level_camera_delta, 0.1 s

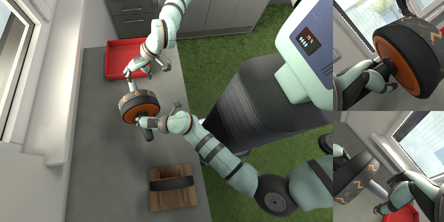R -106 495 343, 0 100 0, -99 0 -14, 62, tips 13 2 105, 18 77 105, 3 77 105. L -107 595 193, -43 88 18, 90 43 6, 0, tips 16 -29 105, 17 -35 76, 4 -26 65. Base. Camera 1521, -1 92 38, 100 1 0

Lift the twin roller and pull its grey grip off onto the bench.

R501503499501500500499t500500500i500499500m500499500 L501498501502501500501t500497500i500501499m501498491 B500500500
